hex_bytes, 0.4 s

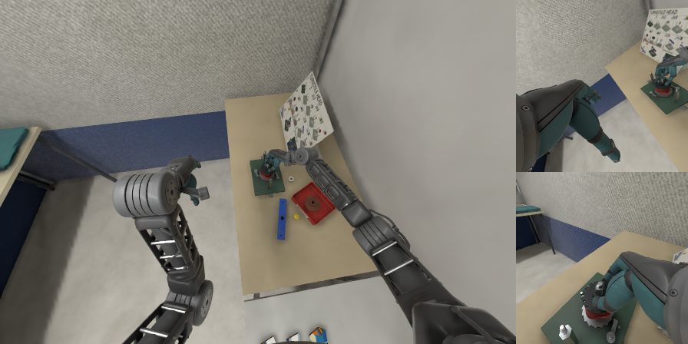R 50 746 412, -43 88 -22, -46 0 89, 12, tips 16 27 124, 16 63 125, 7 45 63, -10 43 56. L -182 467 203, 0 100 0, 15 0 -99, 96, tips 15 12 123, 21 -106 124, 4 -106 125, -13 -107 122. Base. Head -9 63. Camera 847, 0 89 46, 100 0 0

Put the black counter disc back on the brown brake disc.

7F67FA826800800800FFF7F4800801800800800800800800800800800800800800800800800000800800800800800800800800800800800800800800800800800
